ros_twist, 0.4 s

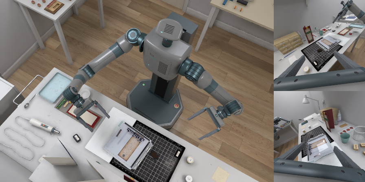R 686 -60 229, 3 84 -54, 84 -31 -44, 128. L 366 441 254, 73 -43 -52, -52 -85 -3, 128. Base. Camera 1019 390 1676, -40 -24 -88, -58 81 4

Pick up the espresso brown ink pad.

right_twist: {linear: {x: 0.000, y: 0.000, z: 0.000}, angular: {x: 0.00, y: 0.00, z: 0.00}}
right_gripper: {position: 0.128}
left_twist: {linear: {x: 0.000, y: 0.000, z: 0.000}, angular: {x: 0.00, y: 0.00, z: 0.00}}
left_gripper: {position: 0.128}
cmd_vel: {linear: {x: -0.016, y: -0.156}, angular: {z: 0.509}}
